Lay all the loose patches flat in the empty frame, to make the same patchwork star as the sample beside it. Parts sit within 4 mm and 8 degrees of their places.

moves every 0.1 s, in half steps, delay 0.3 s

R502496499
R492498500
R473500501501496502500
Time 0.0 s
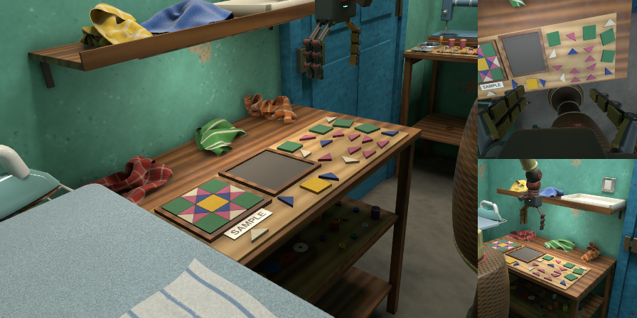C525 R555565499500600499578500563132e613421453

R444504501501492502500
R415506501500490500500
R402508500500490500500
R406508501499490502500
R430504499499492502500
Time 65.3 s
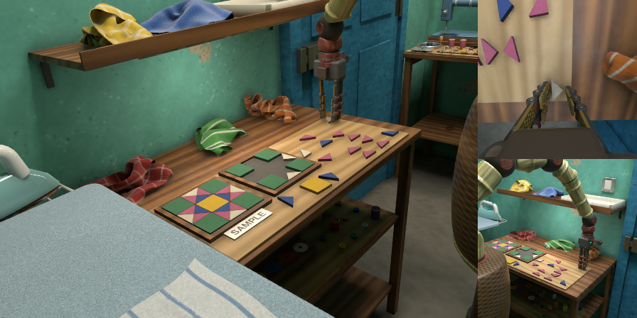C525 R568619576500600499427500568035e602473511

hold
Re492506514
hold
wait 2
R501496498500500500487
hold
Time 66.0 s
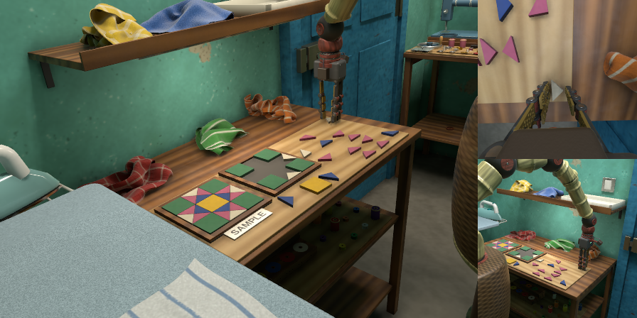C525 R568620576500600499427500569035e601473512

hold
hold
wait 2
R502492499
R502482499500500500494
R495472488500504500500
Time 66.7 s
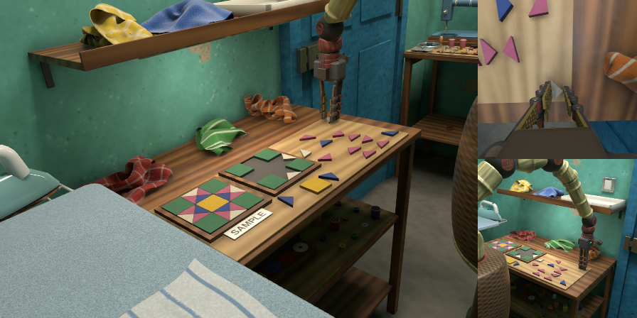C525 R568620576500600499427501569026e601473512

R485468473501512502500
R465470447502524501500
R444474418498538499500
R430480400498546499500
R427486397498548499500
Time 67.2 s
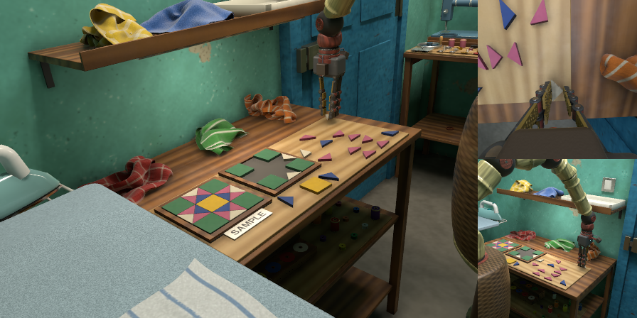C525 R565614572499600500432499573026e600467507

R428488395498550499500
R429490395498550501500
R429490397498548501500
R431492398498548501500
R431496398498550501500
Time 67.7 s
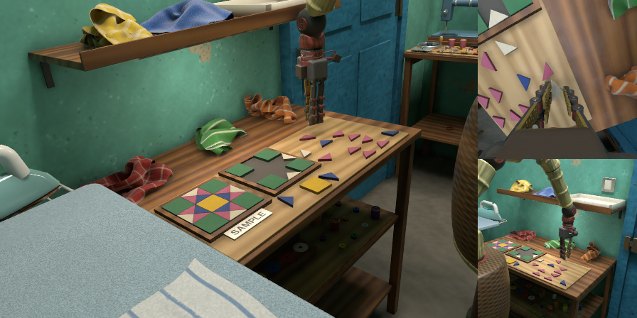C525 R546611545501600500470500595026e588460492

R431498398498550501500
R429500397498550501500
R429502397499550502500
R431504398499548502500
R431506398498548501500
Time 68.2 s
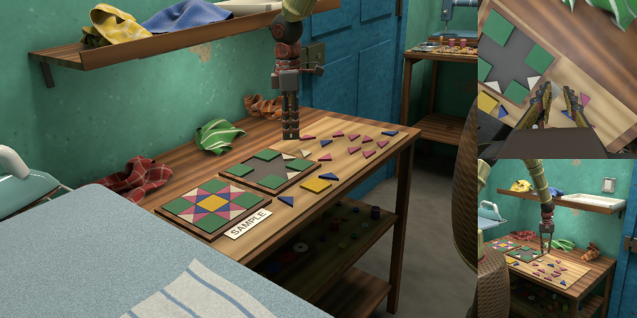C525 R526610518501600500516500599026e577458476

R434506403498548501500
R440504411498544501500
R451502430498534501500
R469500454499522502500
R486498475499512502500
